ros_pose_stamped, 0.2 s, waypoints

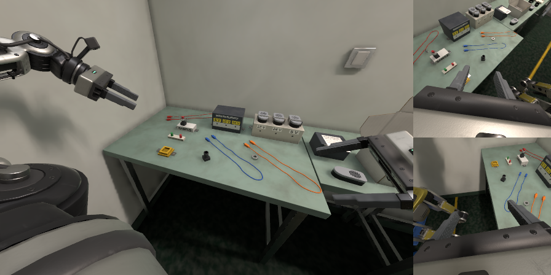R 423 -33 1038, -20 79 -58, 93 34 14, 110. L 298 494 1109, 65 -42 -63, -59 -80 -7, 55. Base. Camera 109 54 1263, 65 50 -58, 61 -79 0
right_pose: {position: {x: 0.4235, y: -0.0330, z: 1.0375}, orientation: {x: -0.483, y: -0.745, z: -0.311, w: 0.339}}
right_gripper: {position: 0.1100}
left_pose: {position: {x: 0.2980, y: 0.4940, z: 1.1091}, orientation: {x: 0.853, y: -0.297, z: 0.417, w: 0.102}}
left_gripper: {position: 0.0554}
base: {forward: 0.0000, left: 0.0000, turn_left: 0.000}

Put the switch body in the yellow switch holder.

left_pose: {position: {x: 0.3160, y: 0.4788, z: 1.0800}, orientation: {x: 0.855, y: -0.287, z: 0.419, w: 0.104}}
left_gripper: {position: 0.0500}
